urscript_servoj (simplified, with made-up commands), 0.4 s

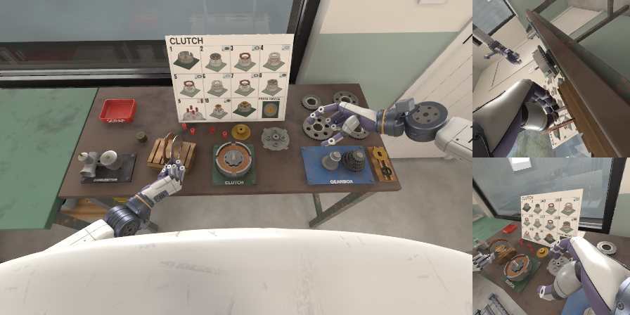R joints 20 75 -44 108 128 -32 -8, 455 -240 201, -19 74 -64, 97 25 0, 65, tips 15 7 125, 24 87 126, 6 87 126, -10 40 66, -21 39 60. L joints -14 49 -39 104 39 24 -94, 433 197 65, 99 0 -11, 0 100 -1, 0, tips 15 -40 123, 24 -53 125, 6 -53 124, -10 -41 58, -21 -40 52. Torso joints 849. Base. Head -1 62. Camera 115 -2 692, 47 -1 -88, -2 -100 0
right: servoj([0.3569, 1.3160, -0.7625, 1.8805, 2.2262, -0.5579, -0.1392])
right: rq_move(82)
right: set_thumb([0.015, 0.007, 0.125])
right: set_index([0.024, 0.087, 0.126])
right: set_middle([0.006, 0.087, 0.126])
right: set_ring([-0.010, 0.040, 0.066])
right: set_little([-0.021, 0.039, 0.060])
left: servoj([-0.2398, 0.8579, -0.6812, 1.8089, 0.6758, 0.4191, -1.6486])
left: rq_move(255)
left: set_thumb([0.015, -0.040, 0.123])
left: set_index([0.024, -0.053, 0.125])
left: set_middle([0.006, -0.053, 0.124])
left: set_ring([-0.010, -0.041, 0.058])
left: set_little([-0.021, -0.040, 0.052])
set_torso([0.849])
set_base([0.000, 0.000, 0.0000])
set_head([-0.0245, 1.0778])

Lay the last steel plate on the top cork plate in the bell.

right: servoj([0.3563, 1.3161, -0.7619, 1.8798, 2.2274, -0.5585, -0.1404])
right: rq_move(80)
right: set_middle([0.006, 0.088, 0.126])
left: servoj([-0.3512, 0.8788, -0.5135, 2.0323, 0.7650, 0.2944, -1.6703])
left: set_thumb([0.017, -0.051, 0.119])
left: set_index([0.022, -0.047, 0.122])
left: set_middle([0.006, -0.048, 0.122])
left: set_ring([-0.011, -0.042, 0.057])
left: set_little([-0.021, -0.041, 0.051])
